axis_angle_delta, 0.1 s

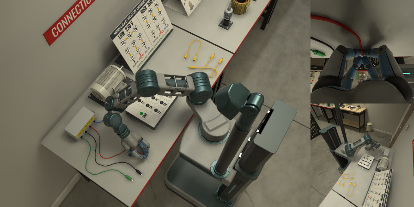R 298 280 23, -66 6 -75, -59 -66 47, 8, tips 0 -18 156, 18 0 156, 0 10 153, -10 0 153. Base. Camera -76 613 1539, 29 -36 -89, -83 -55 -5

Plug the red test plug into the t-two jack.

position: 0.1 -0.5 0.2; rotation: -0.95 -0.27 0.17 1.1; gripper: 0.0; thumb: 0.0 1.0 -0.4; index: -1.4 0.0 -0.7; middle: 0.0 -0.8 -0.5; ring: 0.8 0.0 -0.5
